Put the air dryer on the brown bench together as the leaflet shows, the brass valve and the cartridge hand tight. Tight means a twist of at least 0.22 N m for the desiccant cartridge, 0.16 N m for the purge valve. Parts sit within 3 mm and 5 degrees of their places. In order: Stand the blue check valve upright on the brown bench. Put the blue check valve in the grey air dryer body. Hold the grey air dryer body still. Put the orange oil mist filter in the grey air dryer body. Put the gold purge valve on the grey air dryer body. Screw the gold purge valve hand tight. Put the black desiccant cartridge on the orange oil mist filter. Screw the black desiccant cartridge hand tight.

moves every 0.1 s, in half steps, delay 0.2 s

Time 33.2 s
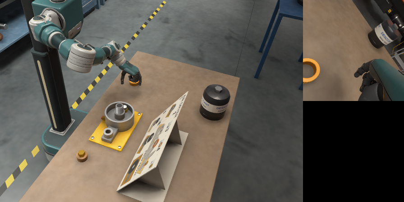C544 R491748550500600491600500504055t515499624i514594625m506544574r490540566l479540559e446666479

R506510580511480501500
R505508555508488500500
R503504529504494499500
hold
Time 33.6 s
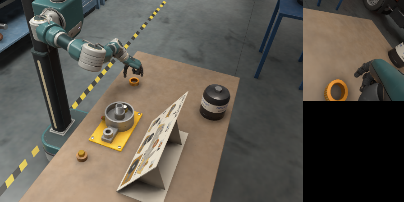C544 R493751568500600500598500520055t515499624i514594625m506544574r490540566l479539560e453671487

hold
hold
R501514502t500504500i500493500
R501530504
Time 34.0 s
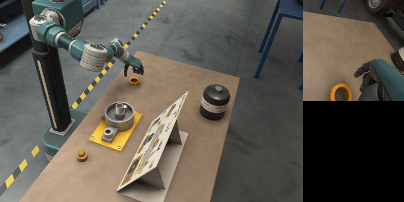C544 R493751569500600500598500521055t515499624i514594625m506544574r490540566l479539560e454671487

R501542504t500504500i500494500
R499546503t500504500i500494501
R498540501t500504500i500494501
R498530501t500504500i500495500
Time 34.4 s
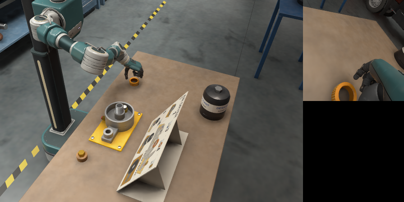C544 R493759569500600500598500521046t515504625i515586625m506544574r490540566l479539560e454677488

R499516503t500504500i500497500
Rt500504500i500496500
Rt500504500i500495500
Rt500504500i500494500
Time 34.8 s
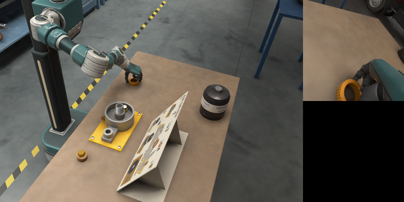C544 R493763569500600500598500521038t515509625i515580626m506544574r490540566l479539560e454680489

Ri501495499r500500499
Rt501510500i502490499m500500497r500500497l500501498
Rt501515499i502486498l501500497
Rm500500497r500500497l501501497
Rt501516498i501485497m500500497r500500497l501501498
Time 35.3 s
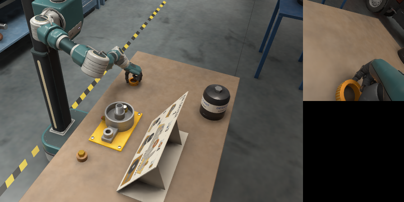C544 R493763569500600500598500521036t515510625i516577626m506544572r490540564l479539558e454680489

Rm500500497r500500497l501500498
R498496501m500500497r500500497l500500498
R499480498e498480494
R498460492500502500500m500500497r500501497l500500498e494466487
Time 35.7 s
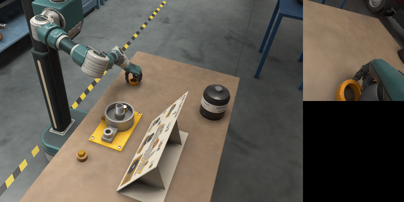C544 R493763569500600500598500521035t515510624i515577625m506544568r490540560l479540554e454680489

R494444466500504500500e478450469
R487438439500506500500m500500497r500501498l500501498
R484440415500508500500
R482448403501510502500
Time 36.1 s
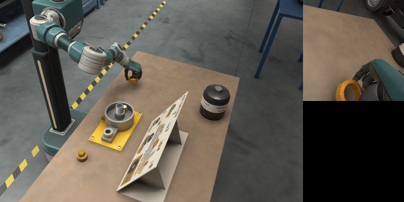C544 R492752561501600500598499518035t515510624i515577625m506544565r490541558l479540553e449670482

R482454397501510502500i501486498m500501499r499501499l500501499
R481458395500510500500
R481460395498510501500
R480460395498510501500t502516499r500502499
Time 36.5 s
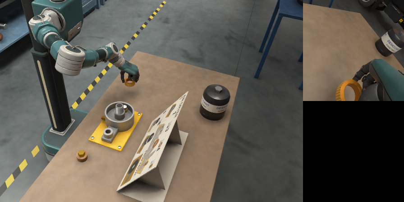C544 R488741536500600501600499510036t515510624i515577625m506545563r490542556l478542551e429662467

R481458395500512500500e380498458
R481460393500512500500e375508464
R481460393500510500500
R481464395498510501500
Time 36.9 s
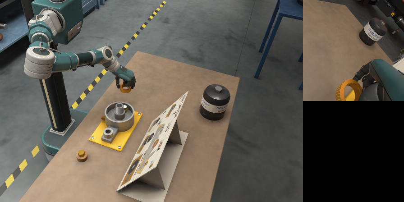C544 R484732512501600501600499501036t516510625i515578625m506545563r490543556l478542551e403660457

R484476402499508503500
R486490416501506502500
R490508442500504500500t500515499i502485498
R494520466498504501500
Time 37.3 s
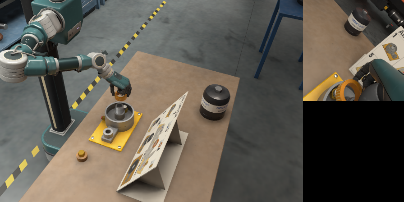C544 R481728493500600501600500496036t516510625i515578625m506545563r490543556l478542551e384664456

R496516487
hold
hold
hold
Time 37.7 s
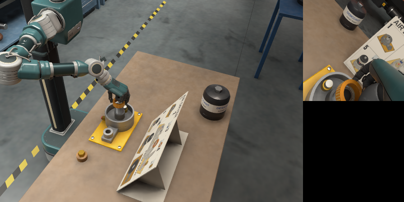C544 R480731489500600500600500495036t515510625i515577625m506545563r490543556l478542551e382665456

R499500503
R501504502499500498500
R503508501497500499500
R503508501
R503508501
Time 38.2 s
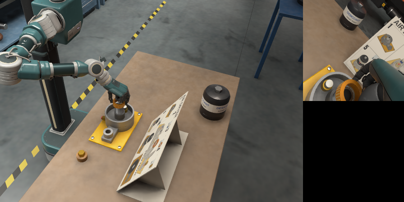C544 R480732488500600500600500495036t515510625i515577625m506545563r490543556l478542551e382665456

R501510502
R499510503
R497510503
R499510503
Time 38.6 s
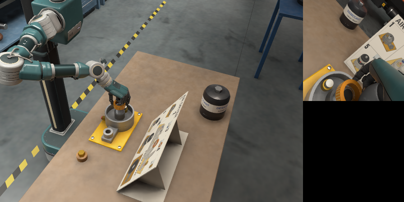C544 R481735488500600499600500495036t515510625i515577625m506545563r490543556l478542551e383666456

R499510503
R499510503
R499510503
R499512503
